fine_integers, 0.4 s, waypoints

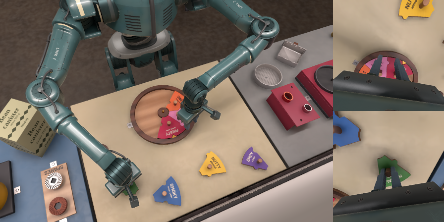R 574 -265 24, 0 -1 -100, 36 -93 1, 14. L 456 37 80, 8 3 -100, 39 -92 0, 34. Base. Camera 753 -209 871, -42 20 -88, 38 93 3
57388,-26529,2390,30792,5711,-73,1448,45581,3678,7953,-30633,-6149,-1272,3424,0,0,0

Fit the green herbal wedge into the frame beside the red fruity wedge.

57385,-26533,2404,30791,5694,-54,12,56353,4127,7836,-31373,1112,-2559,3424,-1,-1,0
